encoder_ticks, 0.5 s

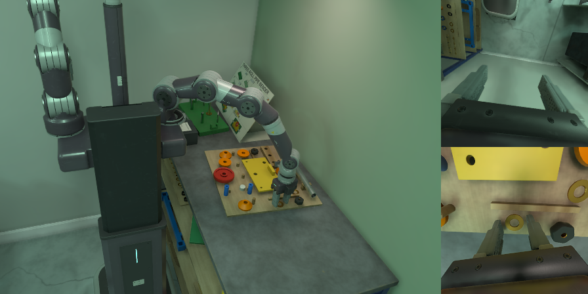R joints 124 69 19 57 0 35 48, -216 -596 27, 0 0 -100, 14 -99 0, 44. L joints 4 2 16 109 0 53 -4, 385 208 367, 0 0 -100, 0 100 0, 94. Torso joints 904. Base. Camera -1170 86 1082, 75 -31 -58, -33 -94 8
3461,2835,2266,2696,2049,2445,2589,44,2089,2074,2232,3283,2048,2651,2007,94,904,0,0,2048

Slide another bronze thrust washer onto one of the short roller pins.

3461,2843,2265,2690,2049,2443,2589,44,2089,2074,2232,3283,2048,2651,2006,94,904,0,0,2048
